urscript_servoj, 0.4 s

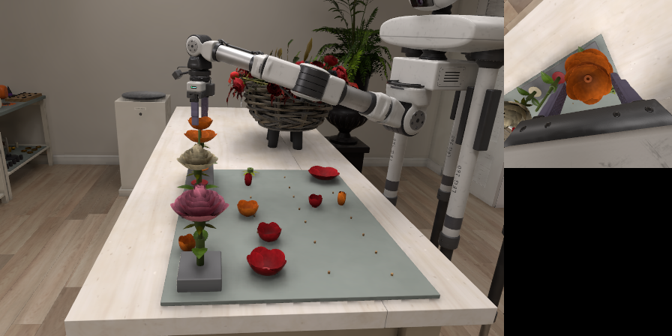R joints -9 107 88 55 -104 -101 -19, 847 -217 1112, 0 0 -100, -48 -88 0, 81. Torso joints 668. Base. Camera 1053 999 1381, -29 -90 -33, -96 29 4
servoj([-0.1605, 1.8758, 1.5404, 0.9658, -1.8065, -1.7637, -0.3350])
rq_move(67)
set_torso([0.668])
set_base([0.000, 0.000, 0.0000])

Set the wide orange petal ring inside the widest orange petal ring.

servoj([-0.1701, 1.8599, 1.5412, 0.9885, -1.7976, -1.7488, -0.3450])
set_base([0.000, 0.000, -0.0002])
